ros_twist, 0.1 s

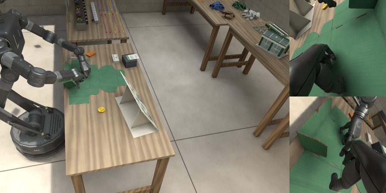R 453 -140 73, 9 2 -100, 10 99 3, 32, tips 16 15 110, 16 79 110, 6 43 74, -10 40 66, -21 39 60. L 489 49 -1, 1 -1 -100, -40 92 -1, 29, tips 16 -16 107, 16 -78 108, 6 -44 74, -10 -40 66, -21 -39 60. Base. Camera 597 -1570 1324, 20 69 -70, 98 -19 9

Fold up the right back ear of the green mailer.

right_twist: {linear: {x: 0.162, y: -0.060, z: -0.031}, angular: {x: 0.01, y: -0.02, z: -0.15}}
right_gripper: {position: 0.028}
right_thumb: {thumb_x: 0.000, thumb_y: -0.001, thumb_z: 0.034}
right_index: {index_x: -0.008, index_y: -0.011, index_z: 0.010}
right_middle: {middle_x: 0.000, middle_y: 0.000, middle_z: -0.011}
right_ring: {ring_x: 0.000, ring_y: 0.000, ring_z: 0.000}
right_little: {little_x: 0.000, little_y: 0.000, little_z: 0.000}
left_twist: {linear: {x: 0.000, y: 0.000, z: 0.000}, angular: {x: 0.00, y: 0.00, z: 0.00}}
left_gripper: {position: 0.033}
left_thumb: {thumb_x: 0.000, thumb_y: 0.000, thumb_z: 0.000}
left_index: {index_x: 0.000, index_y: 0.000, index_z: 0.000}
left_middle: {middle_x: 0.000, middle_y: 0.000, middle_z: 0.000}
left_ring: {ring_x: 0.000, ring_y: 0.000, ring_z: 0.000}
left_little: {little_x: 0.000, little_y: 0.000, little_z: 0.000}
cmd_vel: {linear: {x: 0.000, y: 0.000}, angular: {z: 0.00}}
